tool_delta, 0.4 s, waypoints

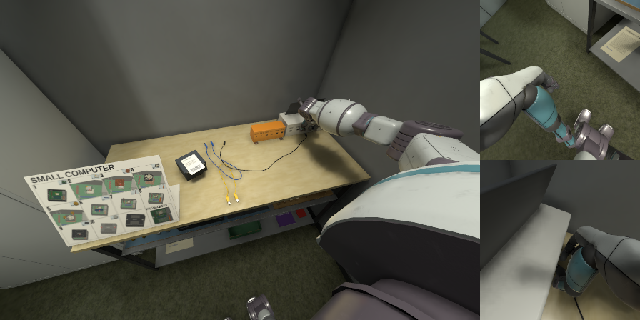R 427 658 821, -14 96 24, 97 9 21, 7, tips 24 38 133, 26 78 135, 9 54 88. L -233 844 -152, 47 88 7, 88 -47 6, 119, tips 21 14 152, 30 -130 154, 6 -130 154. Base. Head -31 49. Camera 1495, 0 76 66, 100 0 0

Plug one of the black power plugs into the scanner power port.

R488500497500500500501t500500500i500500500m500500504 L500500500501501500500t500500500i500500500m500500500
